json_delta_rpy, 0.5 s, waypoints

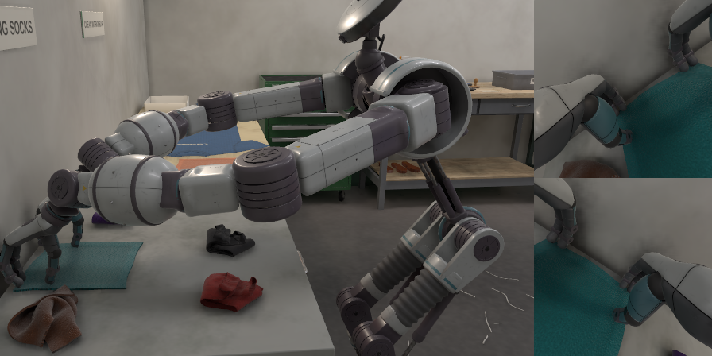R 978 42 823, 0 0 -100, 100 0 0, 48, tips 22 24 153, 30 92 154, 6 92 154. L 988 237 825, 3 0 -100, -100 10 -3, 45, tips 21 -24 153, 30 -92 155, 6 -88 154. Base. Camera 586 1332 1394, -12 -95 -30, -99 12 1

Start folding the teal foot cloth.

{"right": {"position": {"x": 0.8, "y": -0.1, "z": -2.9}, "rotation": {"roll": 0.0, "pitch": 0.1, "yaw": 0.0}, "grip": 0.31, "thumb": {"thumb_x": 0.0, "thumb_y": 9.6, "thumb_z": -1.1}, "index": {"index_x": -0.6, "index_y": -4.7, "index_z": 0.0}, "middle": {"middle_x": 0.0, "middle_y": -2.5, "middle_z": 0.0}}, "left": {"position": {"x": 3.5, "y": 0.2, "z": -4.0}, "rotation": {"roll": 0.0, "pitch": 2.1, "yaw": -0.3}, "grip": 0.42, "thumb": {"thumb_x": 1.0, "thumb_y": -1.1, "thumb_z": 0.0}, "index": {"index_x": 0.0, "index_y": 1.0, "index_z": 0.0}, "middle": {"middle_x": -0.3, "middle_y": -10.4, "middle_z": 0.7}}, "base": {"forward": -0.2, "left": 0.0, "turn_left": 0.0}}
